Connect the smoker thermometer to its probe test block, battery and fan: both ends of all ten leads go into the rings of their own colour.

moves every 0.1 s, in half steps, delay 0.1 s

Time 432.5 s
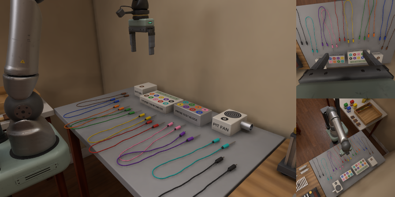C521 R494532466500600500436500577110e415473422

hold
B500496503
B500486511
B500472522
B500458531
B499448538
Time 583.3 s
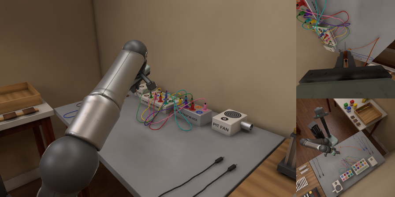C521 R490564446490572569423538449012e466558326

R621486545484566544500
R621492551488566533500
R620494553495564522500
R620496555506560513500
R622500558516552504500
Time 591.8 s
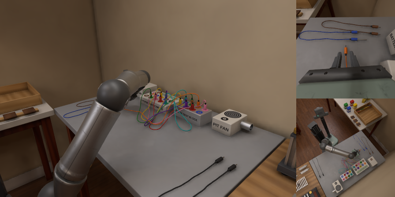C521 R458605513443565550566500575026e475552395

R473538521509506509500
R482532514
R493524505500500500496
R498514500500500500500
R500508500500500500479
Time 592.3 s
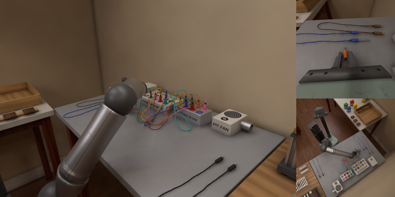C521 R453613516441559556569500572022e480556396

hold
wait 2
R502500500
R504494499499502496500
R507482495500500488500
R507470491500498464500
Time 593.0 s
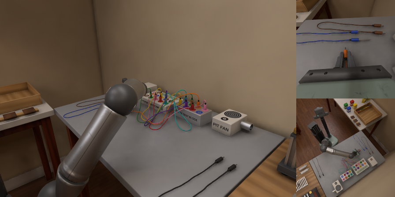C521 R454613516442559556569500572012e479556396

R512466487501494440500
R514462486500486419500
R520462488499480407500e403456490
R519462492500474403500e431472489
R525468495500468405500e453484492
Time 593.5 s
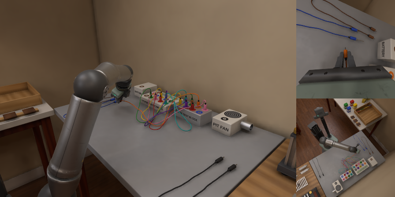C521 R457604513480583552550463578012e457543393

R526470499496460407500e464490498
R528474503491454410500e479496503
R529476508488448416500e490498503
R535476510486442422500e490496499
R537476513485434428500
